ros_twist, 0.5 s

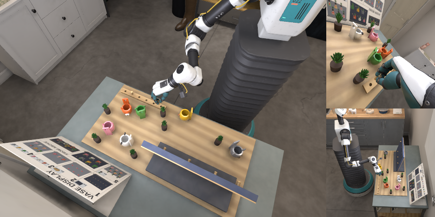R 339 -501 81, 5 -7 -100, 27 -96 8, 0, tips 15 42 124, 24 57 126, 6 54 125, -10 41 58, -21 41 52. Base. Camera 856 -375 914, -49 -10 -86, -19 98 -1

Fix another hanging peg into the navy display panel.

twist: {linear: {x: 0.093, y: 0.010, z: 0.115}, angular: {x: -0.48, y: -0.47, z: 0.21}}
gripper: {position: 0.000}
thumb: {thumb_x: 0.000, thumb_y: 0.000, thumb_z: 0.000}
index: {index_x: 0.000, index_y: 0.000, index_z: 0.000}
middle: {middle_x: 0.000, middle_y: 0.000, middle_z: 0.000}
ring: {ring_x: -0.002, ring_y: 0.003, ring_z: -0.004}
little: {little_x: 0.000, little_y: 0.000, little_z: 0.000}
cmd_vel: {linear: {x: 0.000, y: 0.000}, angular: {z: 0.000}}
